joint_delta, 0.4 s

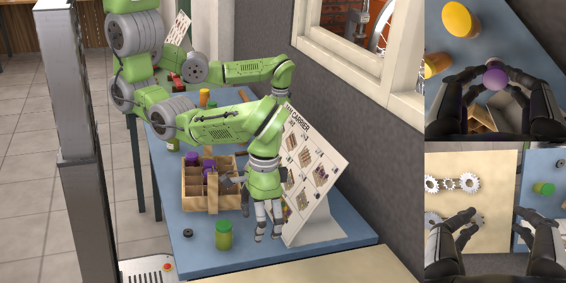R joints 60 -12 82 45 116 153 -35, 297 -569 240, 0 0 -100, 0 100 0, 66, tips 18 -41 147, 18 41 147, -18 41 147, -18 -41 147. L joints -13 22 32 42 140 118 -77, 597 81 105, 0 0 -100, 65 -76 0, 27, tips 19 21 145, 18 -22 146, -18 -21 145, -18 21 145. Torso joints 800. Base. Camera 31 -1246 841, 20 85 -48, 97 -23 -1

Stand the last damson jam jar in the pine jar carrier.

R501498501501500500499499t500500500i500500500m500500500r500500500 L496420606540436605425485t499482493i500527489m500524490r500474489 B500500500
